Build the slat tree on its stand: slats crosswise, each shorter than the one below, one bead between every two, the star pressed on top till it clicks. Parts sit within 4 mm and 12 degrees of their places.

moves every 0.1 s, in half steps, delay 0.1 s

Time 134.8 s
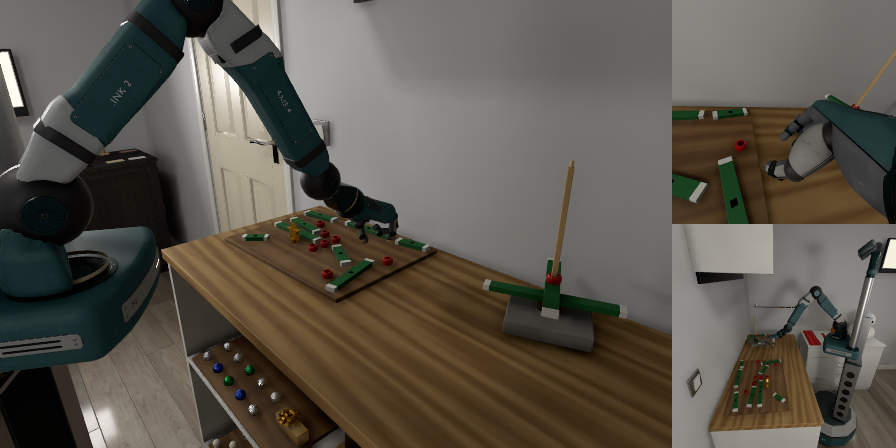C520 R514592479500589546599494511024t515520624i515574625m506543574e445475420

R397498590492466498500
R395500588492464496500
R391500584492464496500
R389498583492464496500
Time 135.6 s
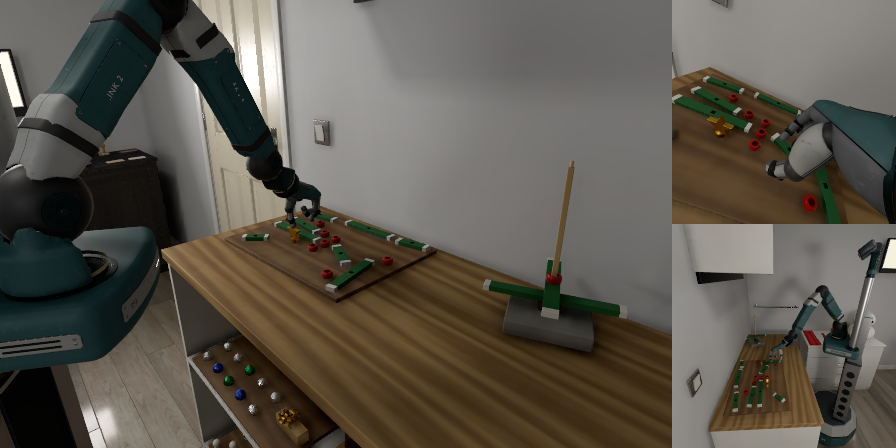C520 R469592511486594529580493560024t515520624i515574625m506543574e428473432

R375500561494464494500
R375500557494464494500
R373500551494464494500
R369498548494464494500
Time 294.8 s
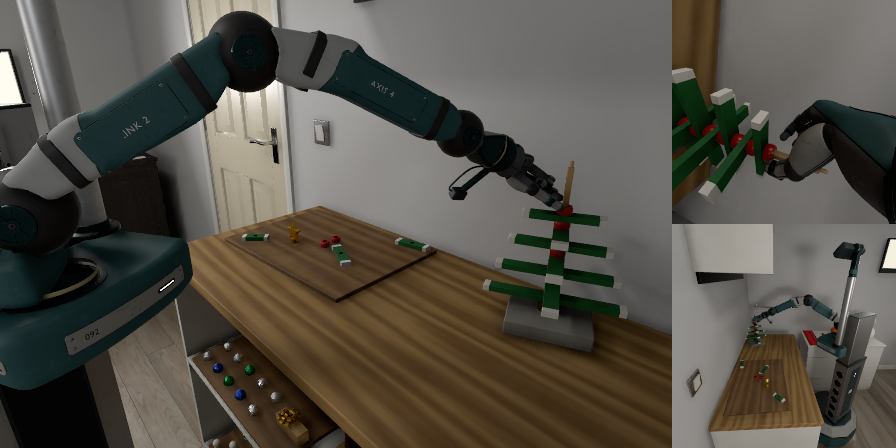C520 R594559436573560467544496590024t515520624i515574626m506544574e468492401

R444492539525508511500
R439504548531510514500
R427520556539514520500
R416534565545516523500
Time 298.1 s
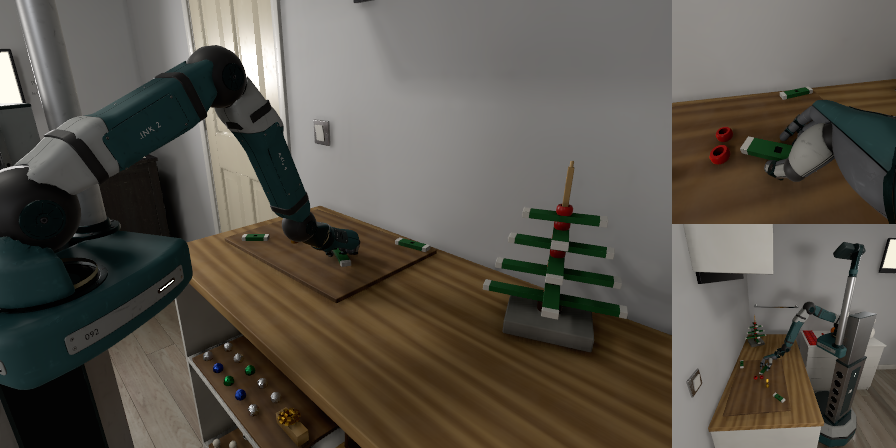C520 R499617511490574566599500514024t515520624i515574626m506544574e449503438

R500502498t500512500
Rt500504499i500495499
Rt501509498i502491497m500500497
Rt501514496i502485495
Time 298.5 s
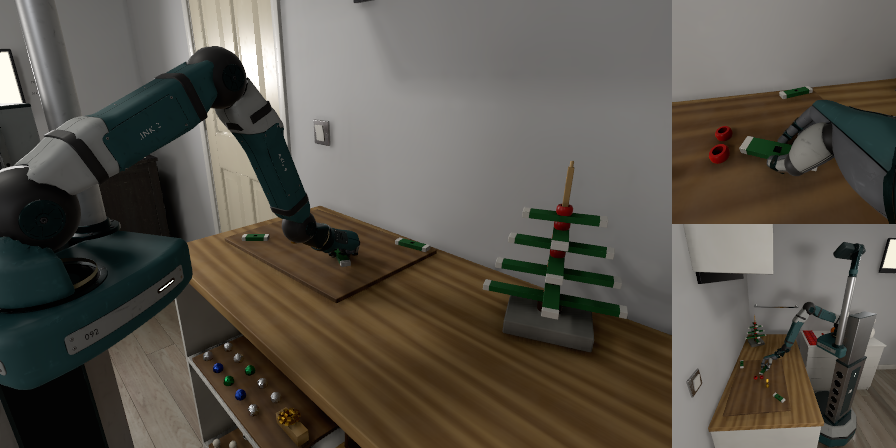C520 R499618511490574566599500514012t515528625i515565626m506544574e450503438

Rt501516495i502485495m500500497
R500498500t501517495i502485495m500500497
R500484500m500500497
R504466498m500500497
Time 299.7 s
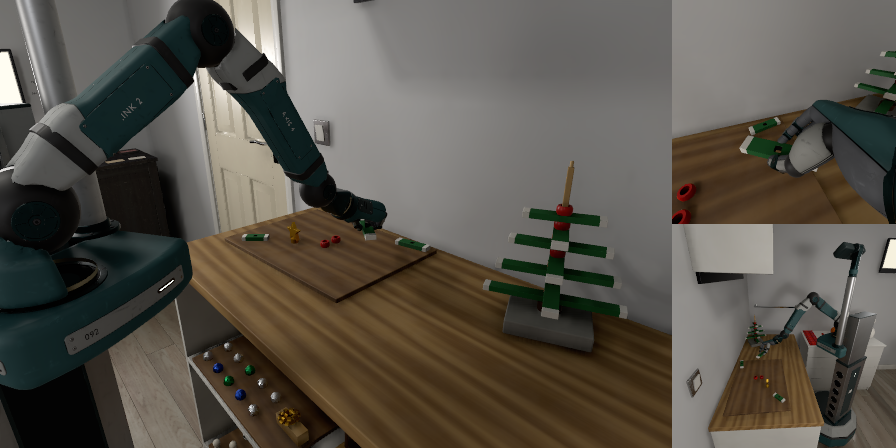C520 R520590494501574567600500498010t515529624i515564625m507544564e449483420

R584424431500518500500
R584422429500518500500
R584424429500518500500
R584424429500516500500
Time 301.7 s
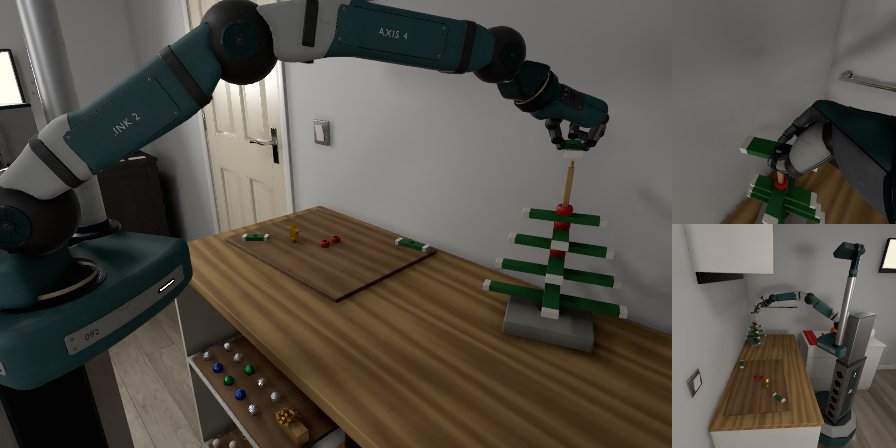C520 R599535431533574558587501450010t515529624i515564625m507544564e469492394

R502514498
R504528500502502502500
R502532500
R500526500
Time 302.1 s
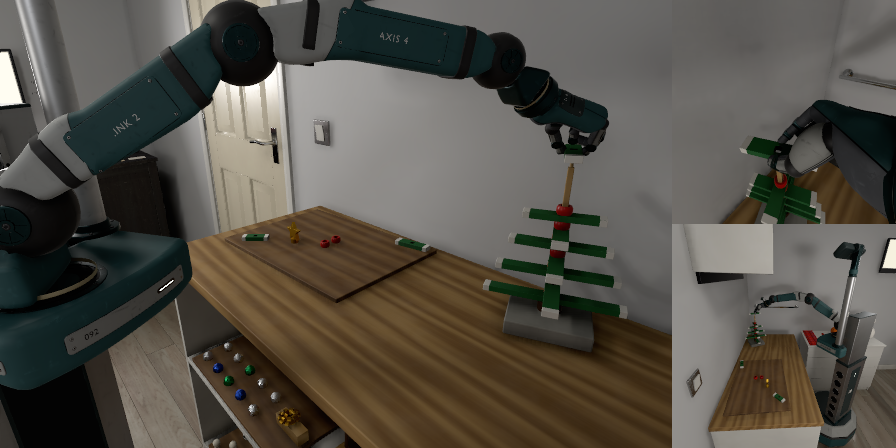C520 R600538431533574559586502449010t515529624i515564625m507544564e470493394

R498522500
R500520500
R500528500
R500538500
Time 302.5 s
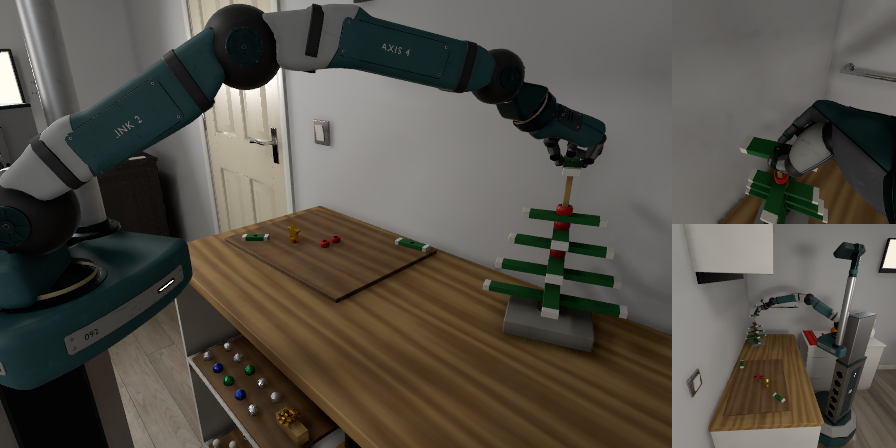C520 R600543431533574559586502449010t515529624i515564625m507544564e471494394

R500554500
R500568500
R500560498t503516495m500501499
R500538498t502512497i501489497
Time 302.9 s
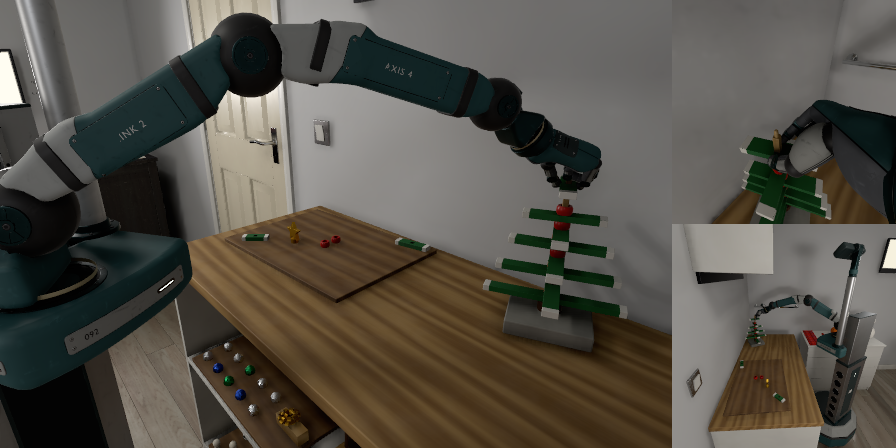C520 R600556431532574559586502450010t515529624i515564625m507544564e473497395

R500516498t500504499i500496499m500500499
Rt499499500i500501500m500499501
R500500500t499497500i500503500
Rt500495500i501505500
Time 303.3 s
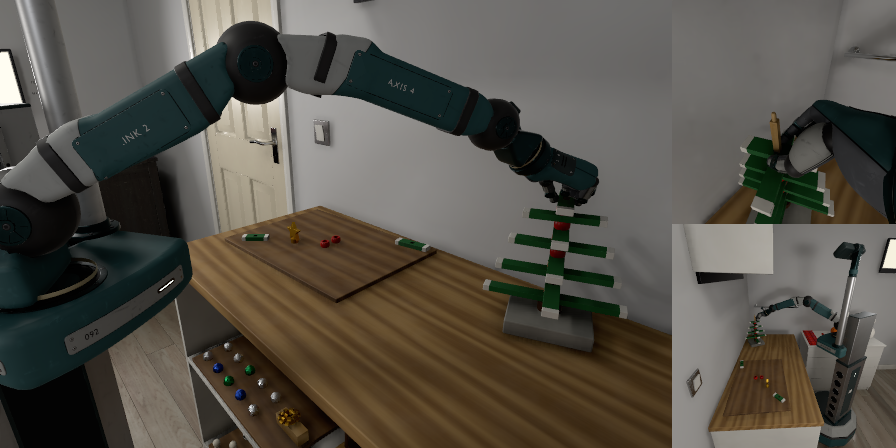C520 R600559431533574559586502449013t515527624i515566625m507544563e473498395

Rt500492500i501509500m500499505
Rt500494500i500507500m500500506
Ri500504500m500500506
Ri499500500m500500506
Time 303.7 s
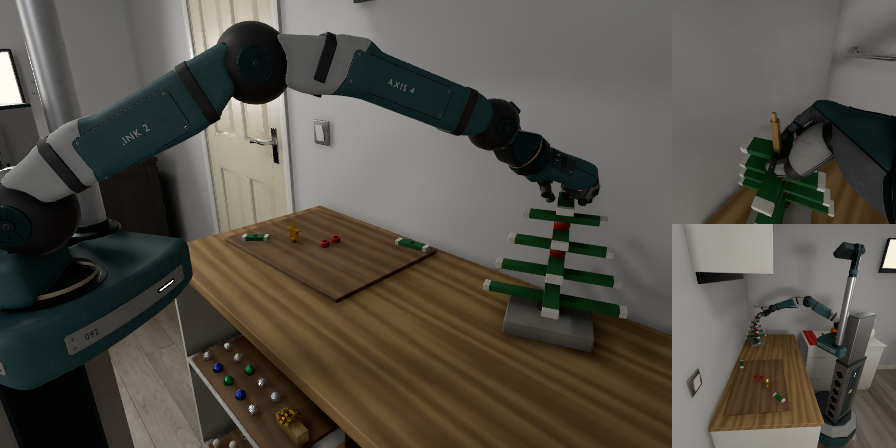C520 R600559431533574559586502449023t515520624i516574625m507543568e473498395

hold
Rm500500503
hold
hold
R493486488
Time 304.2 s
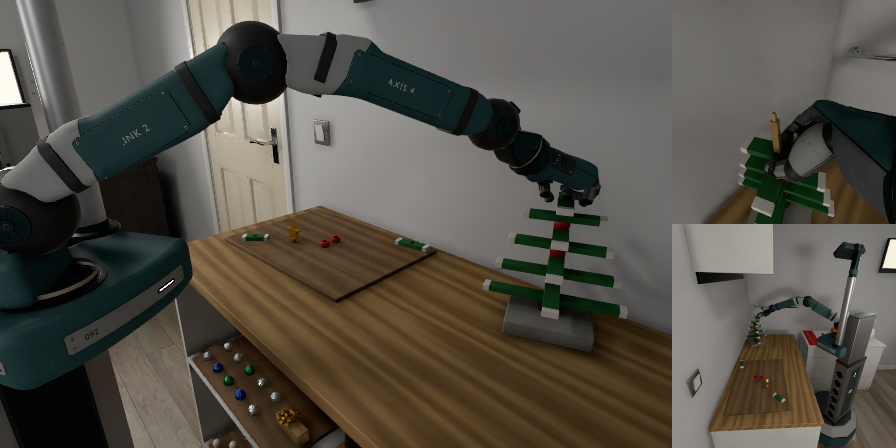C520 R600559431533574559586502449024t515520624i515574625m507543574e473498395

R485474479500502500500
R469472484
R454482499
R435490518502496498500
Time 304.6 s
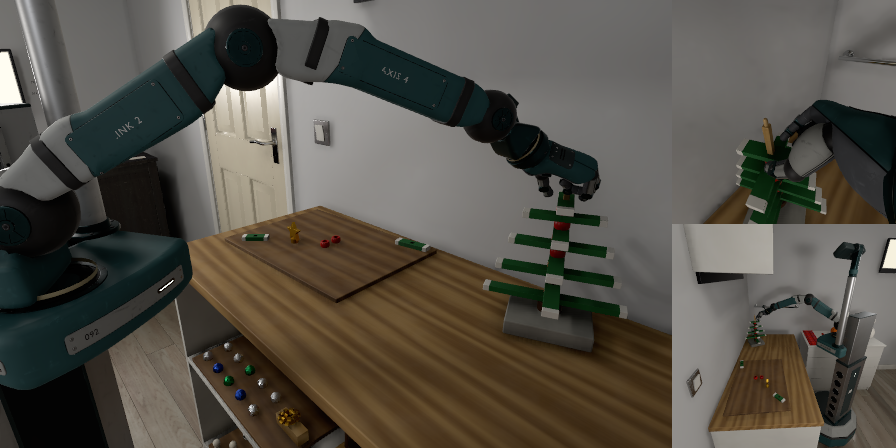C520 R595555428533574559586502449024t515520624i515574625m507543574e468490393

R420498533502494498500
R415510549504492498500
R413524563504490498500
R414536575502486500500
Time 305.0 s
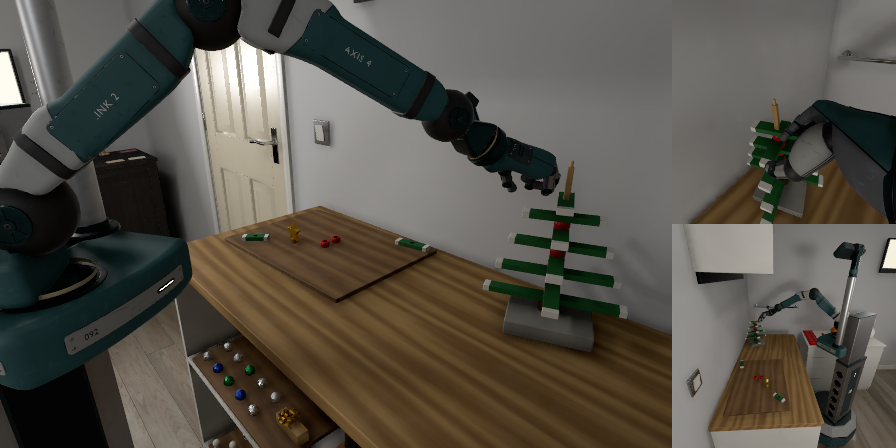C520 R578555436533572562588501453024t515520624i515574625m507543574e458479395

R411542583502484500500
R411544587502482500500
R413546587502482500500
R415548589502482500500
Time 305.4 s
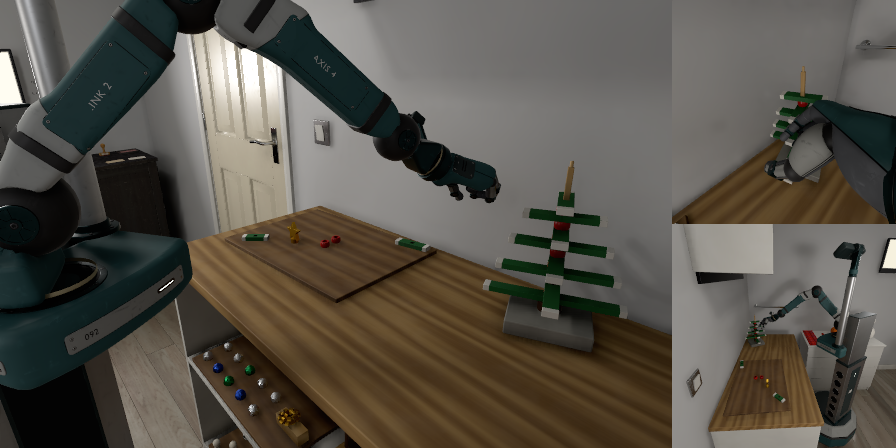C520 R559564452526571566593501463024t515520624i515574625m507543574e453476401

R413548591502482500500
R413548591502480500500
R415550589502480500500
R415552591502480500500
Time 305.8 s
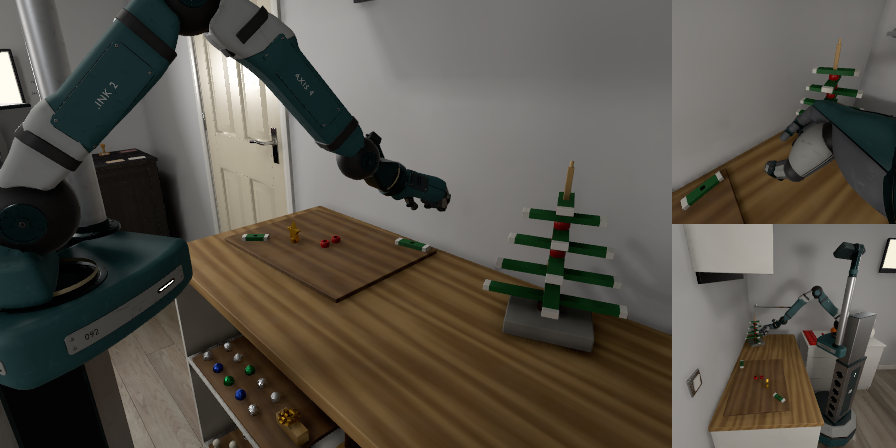C520 R541574471517570570597500476024t515520624i515574625m507543574e450477409

R417550591502480500500
R417550591502480500500
R415550589502480500500
R415550591502480500500
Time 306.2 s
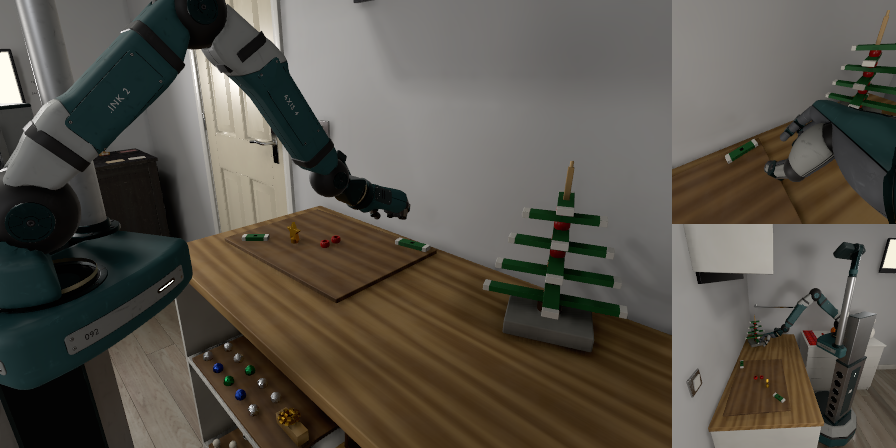C520 R523586489507569572600500491024t515520624i515574625m507543574e449482420

R417550591502480500500
R417552591502480500500
R417552589502480500500
R419550587502480500500
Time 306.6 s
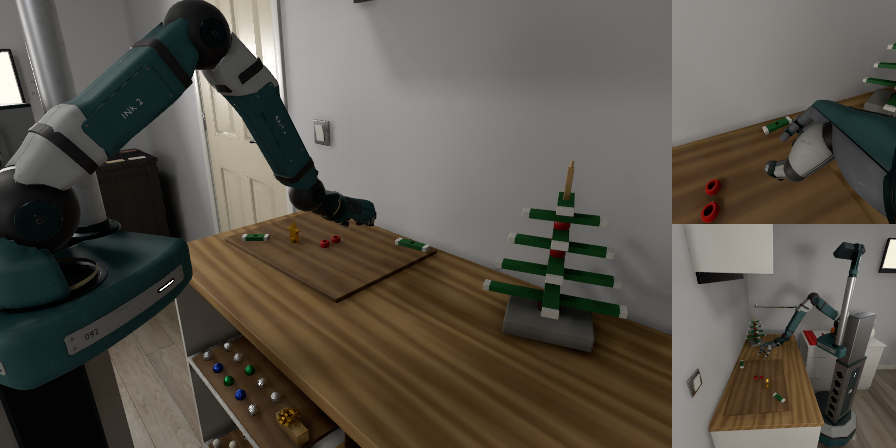C520 R505597508496568573600500506024t515520624i515574625m507543574e446491432

R423546583502482500500
R438538566502486500500
R457526547502490500500
R477512523
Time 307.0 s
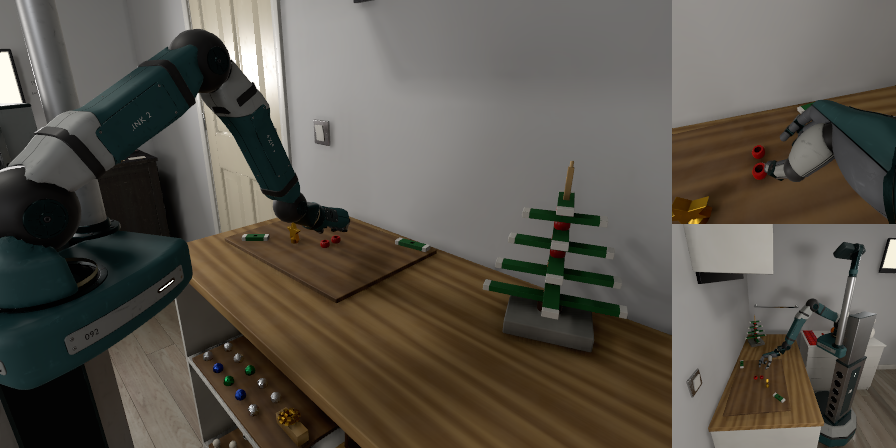C520 R491606523487567573598500518024t515520624i515574625m507543574e443498440

hold
hold
hold
R499510510500498500500
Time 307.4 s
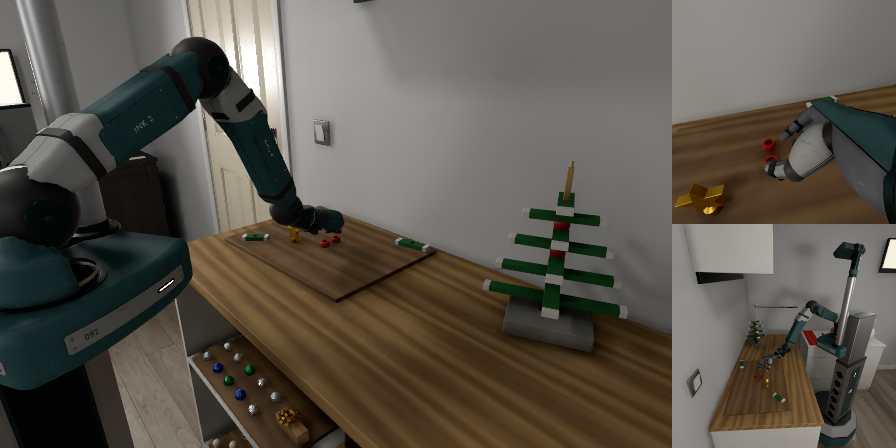C520 R489607525486567573598500519024t515520624i515574625m507543574e442499441

R497524518
R495536522500498500500
R495540520500498500500
R497536512
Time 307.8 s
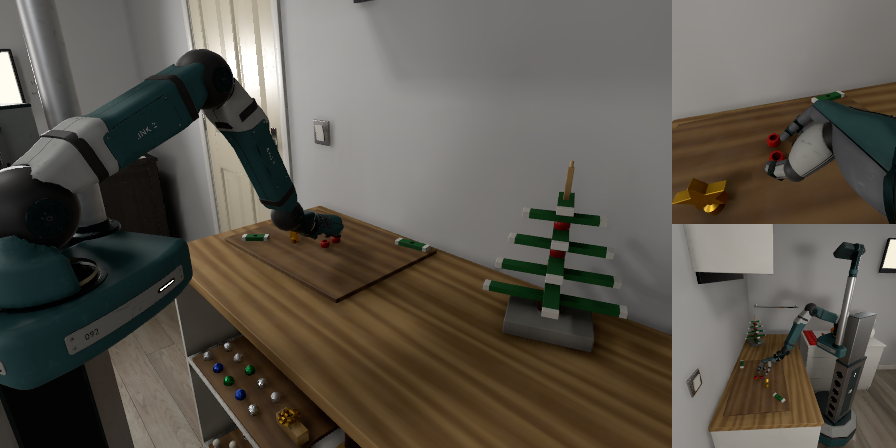C520 R488614530484567573598500521024t515520624i515574625m507543574e443506445

R500528502
R500516498
R500508498t500506500i500494500
R500502500t500512500i500488500
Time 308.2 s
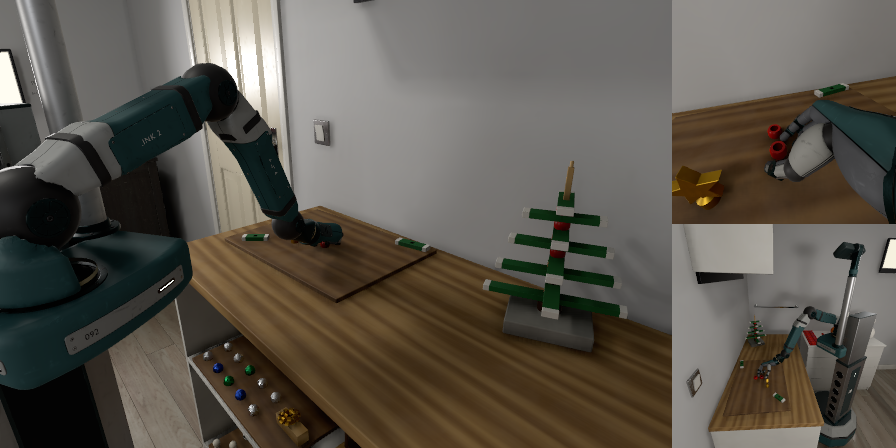C520 R488618530484567573598500521022t515521624i515573626m507543574e444509446

Rt500512500i501488500
Rt500502499i500496499
Rt501506498i502493497m500500499
Rt501512496i502487495m500500497
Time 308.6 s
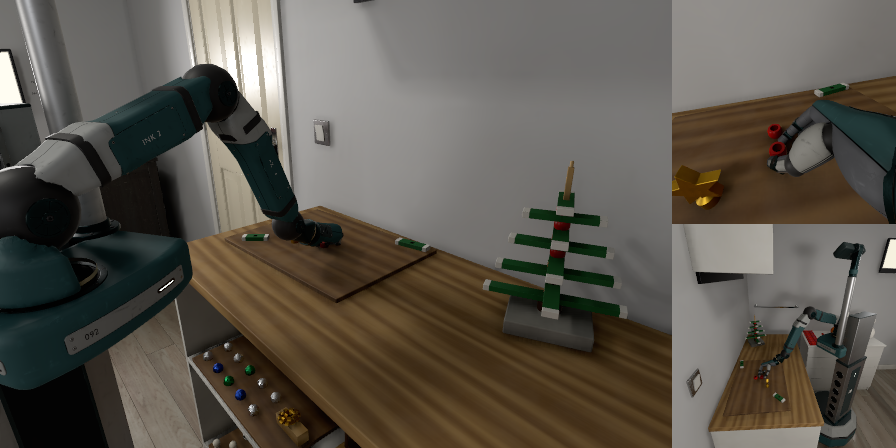C520 R488618530484567573598500521012t515527624i515565625m507543574e444509446

Rt502516496i502486496
R500498500m500500497
R500484500m500500497
R502468498t501514496m500500497
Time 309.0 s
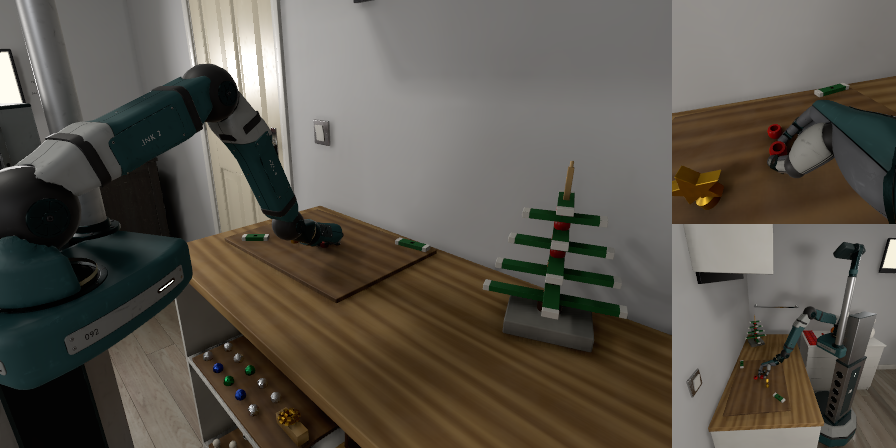C520 R488617530484567573598500521010t515529624i515564625m507544570e443508446

R513456485500502500500m500500497
R528452472500506500500
R546444457500510500500m500500497
R559438445500514500500
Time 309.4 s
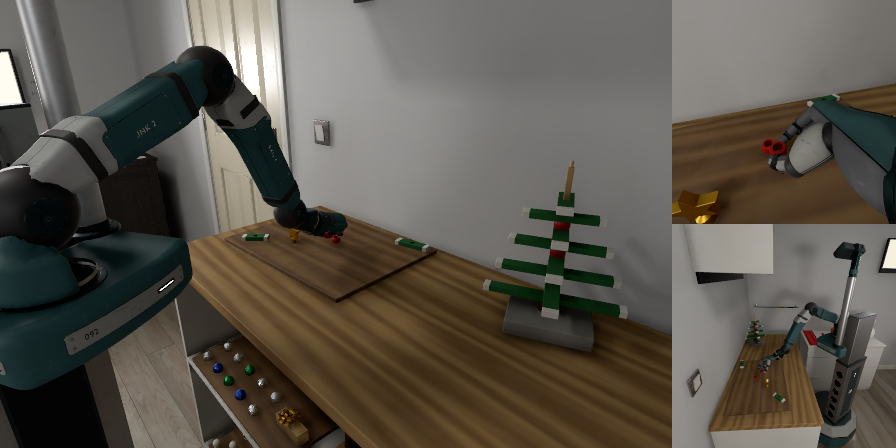C520 R494606525488567573599500516010t515529624i515564625m507544567e444500440

R570436434500516500500m500500497
R576434430500518500500
R578434429500518500500
R578434427500518500500m500501499
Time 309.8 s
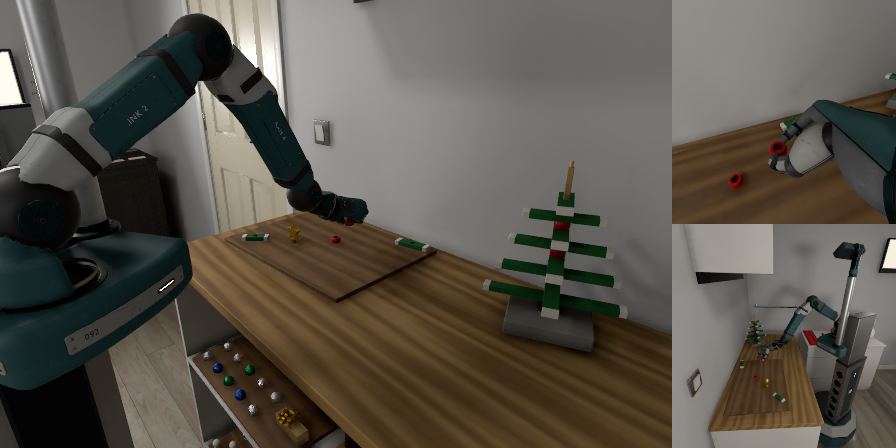C520 R510592511497567575600500504010t515529624i515564625m507544564e447489430

R578436427500518500500
R580436427500518500500
R580436425498518500500
R580434425498518500500
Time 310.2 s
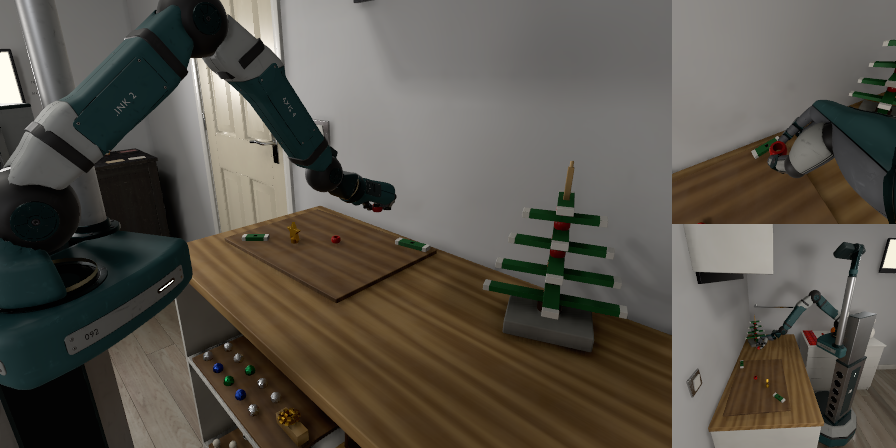C520 R527579496507567574600500491010t515529624i515564625m507545563e448481419

R580436425500518500500
R580436425500518498500
R580438425500516500500
R582438425500516500500
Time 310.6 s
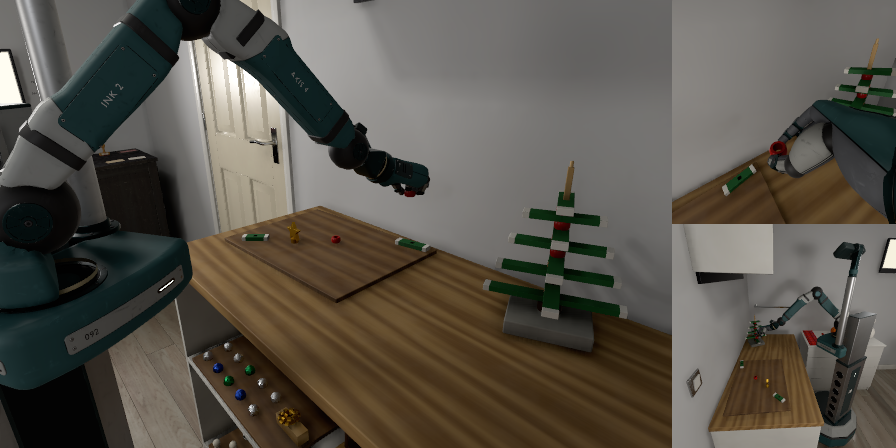C520 R544565480516567573598500478010t515529624i515564625m507545563e449477410

R582440423500516500500
R582440423500516500500
R582442421500516500500
R582444421500516500500
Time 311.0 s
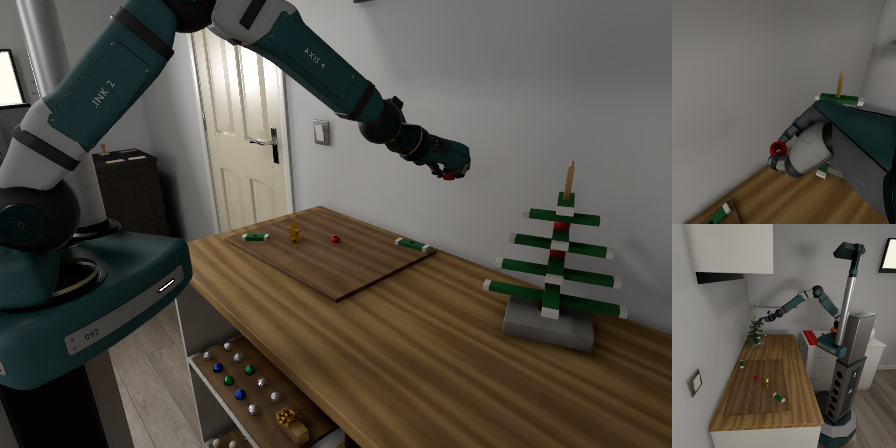C520 R561552465525567570594500466010t515529624i515564625m507545563e451476403

R584446421500516500500
R584448421500516498500
R583450419500516498500
R585456419500516500500
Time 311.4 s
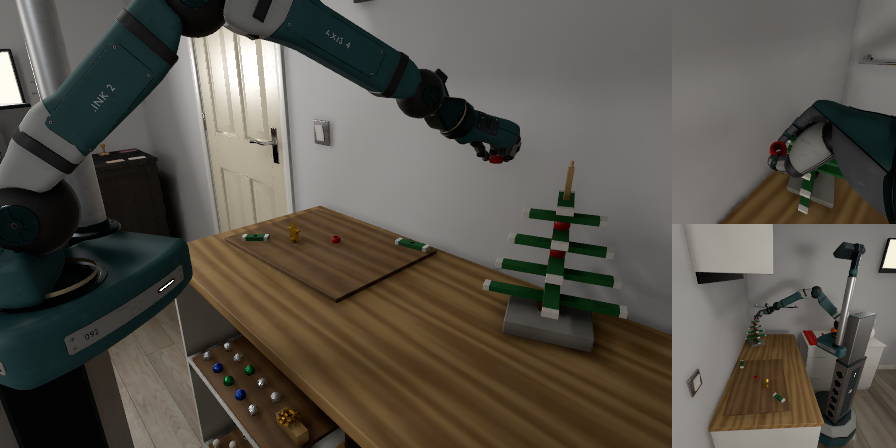C520 R579541449533567567590500456010t515529624i515564625m507545563e457479398

R585462419500514500500
R582470423500514498500
R565482438500510498500
R544494455500508498500
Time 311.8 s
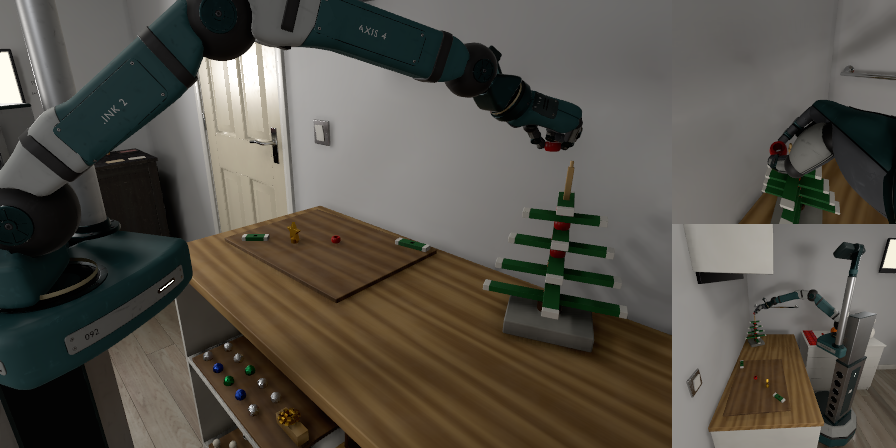C520 R596535434538567563585501448010t515529624i515565625m507545563e465487394

R523500475
R507500490
hold
hold
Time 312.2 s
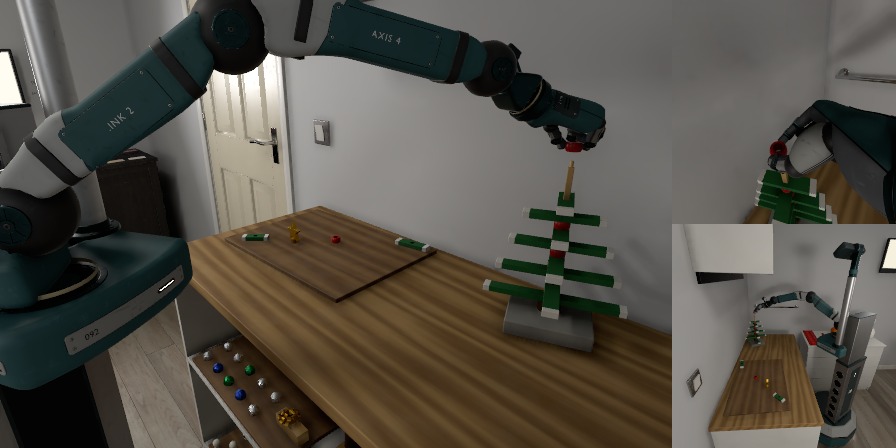C520 R599535431540567563584500446010t515529624i515565625m507545563e467489393

R500514498500500502500
R500528500
R502530500500500502500
R500524500
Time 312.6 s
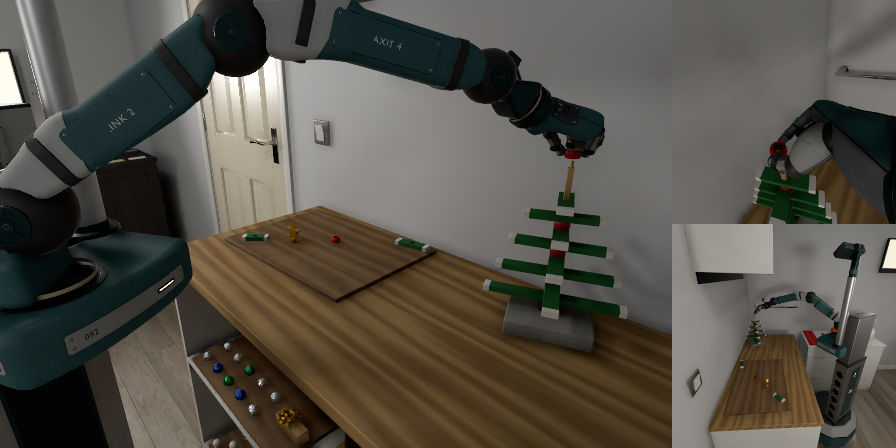C520 R599539431539567563584501446010t515529624i515565625m507545563e468490394

R500520500
R500520500
R500522500
R500530498
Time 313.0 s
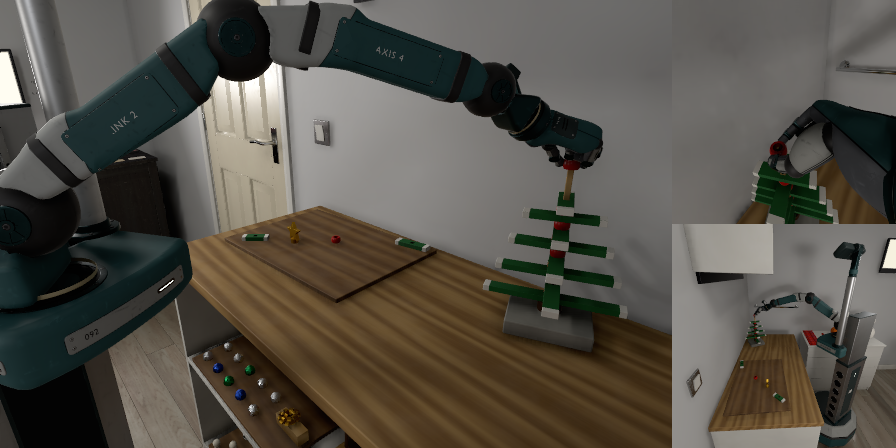C520 R600544431539567563584501446010t515529624i515565625m507545563e469491394

R498546498
R500558500
R500550500
R500534500t502510497i502489497
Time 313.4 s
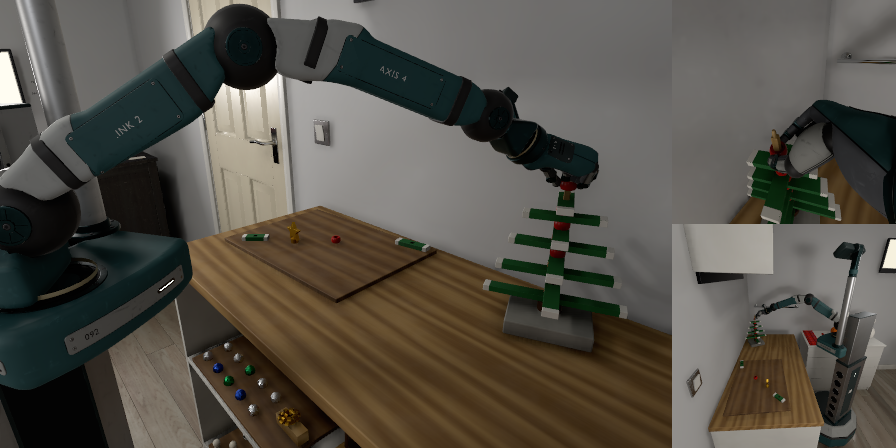C520 R599554431539567563584501446010t515529624i515565625m507545563e471494394

R498514498t501503499i501496499
Rt500499500i500501500
R500498500t500497500i500503500
Rt500495500i500505500
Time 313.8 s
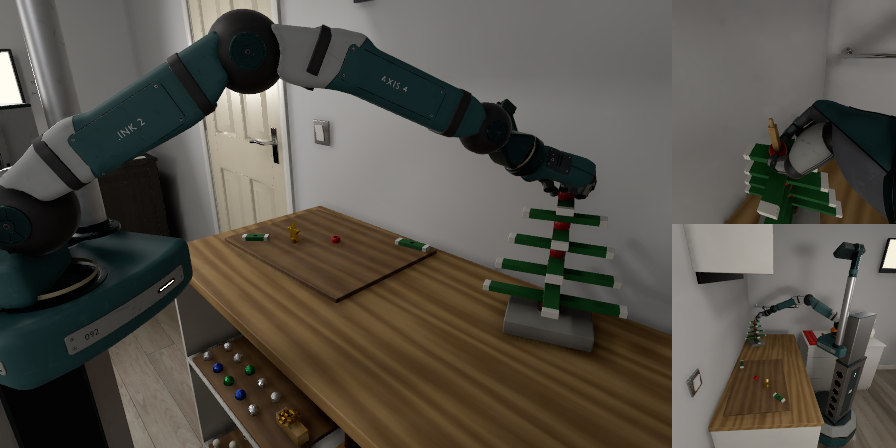C520 R599556431539567563584501446013t516527624i515567625m507545563e471495394

Rt500492500i500508500m500499505
Rt500494500i500506500m500498507
Rm500498507
Rm499500506
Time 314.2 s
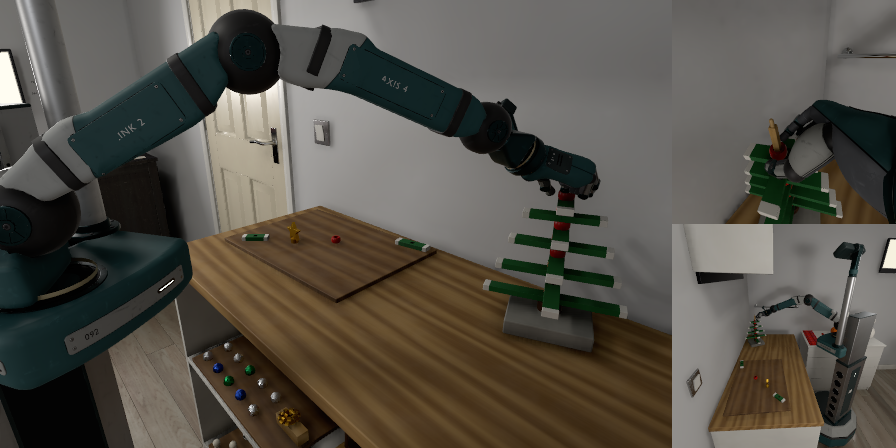C520 R599556431539567563584501446023t515520624i515574625m507543569e471495394

Rm499501504
Rm500501503
hold
Rm500500501
R500498498
R493488488500502500500
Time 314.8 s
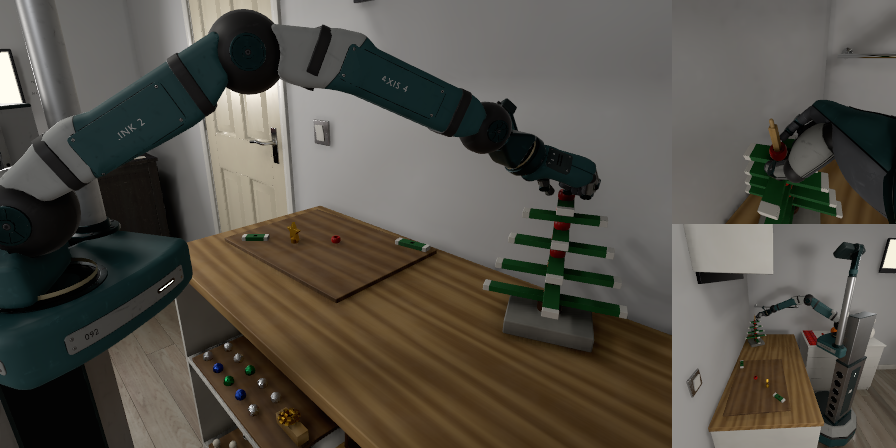C520 R599556431539567563584501446024t515520624i516574625m506543574e471495394

R487476479
R480472467494500500500
R478478459484496501500
R475488447472488504500
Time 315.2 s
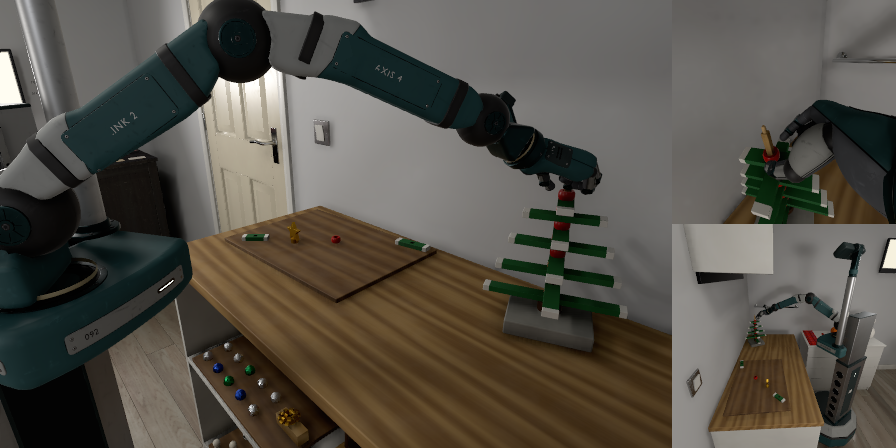C520 R596552426540569560584499446024t515520624i516574625m506543574e467489391

R475498441462482504500
R479516447456476505500
R486534463454472507500
R493550478456470507500
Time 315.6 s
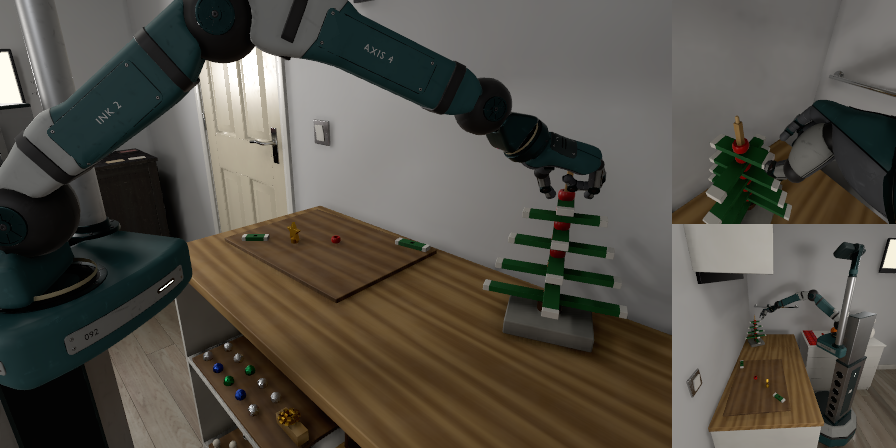C520 R591554414530585543591488461024t515520624i516574625m506543574e466486388

R497554488460470506500
R500546496470476504500
R500534500480482503500
R500518502490490503500
